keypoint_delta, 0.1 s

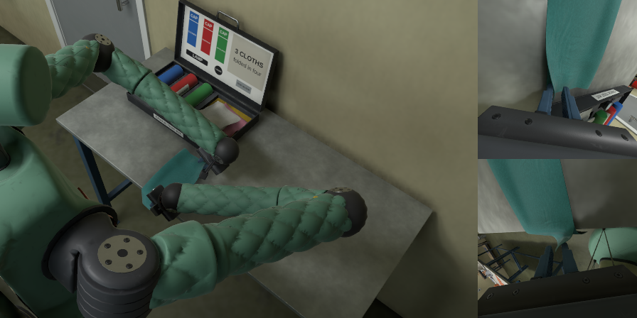R -233 1293 787, -42 84 35, 64 54 -54, 18. L -84 1294 976, -38 84 38, -64 -54 54, 18. Base. Camera 1317, 3 79 61, 100 -3 0

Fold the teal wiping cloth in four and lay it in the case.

R500500500500500500500500500 L500500500500500500500500500 B500500500
